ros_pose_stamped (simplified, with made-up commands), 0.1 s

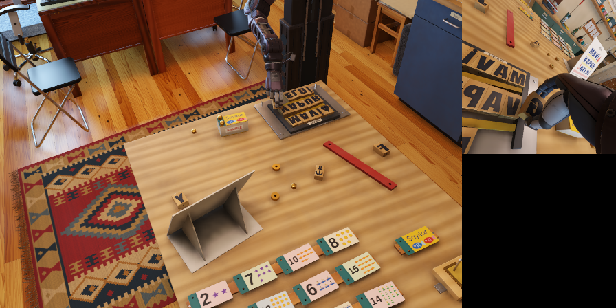R 460 -469 79, 0 -1 -100, 93 -38 0, 45, tips 12 9 105, 19 67 106, 5 67 105, -9 36 47, -18 35 43. Base. Camera 1555 -1054 1005, -68 23 -70, 39 92 -7
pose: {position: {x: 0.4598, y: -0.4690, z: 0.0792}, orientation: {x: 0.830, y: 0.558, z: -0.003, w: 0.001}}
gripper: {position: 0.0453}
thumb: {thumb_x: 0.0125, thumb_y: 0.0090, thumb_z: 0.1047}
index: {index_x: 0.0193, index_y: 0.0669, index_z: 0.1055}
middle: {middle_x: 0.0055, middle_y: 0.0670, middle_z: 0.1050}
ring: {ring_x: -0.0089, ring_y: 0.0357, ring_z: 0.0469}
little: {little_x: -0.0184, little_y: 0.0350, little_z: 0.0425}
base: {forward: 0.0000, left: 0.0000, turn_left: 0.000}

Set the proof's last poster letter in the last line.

pose: {position: {x: 0.4115, y: -0.4321, z: 0.0740}, orientation: {x: 0.744, y: 0.668, z: 0.002, w: -0.001}}
gripper: {position: 0.0304}
thumb: {thumb_x: 0.0135, thumb_y: 0.0244, thumb_z: 0.1034}
index: {index_x: 0.0190, index_y: 0.0594, index_z: 0.1050}
middle: {middle_x: 0.0051, middle_y: 0.0586, middle_z: 0.1032}
ring: {ring_x: -0.0091, ring_y: 0.0359, ring_z: 0.0466}
little: {little_x: -0.0181, little_y: 0.0350, little_z: 0.0425}
base: {forward: 0.0000, left: -0.0002, turn_left: 0.000}
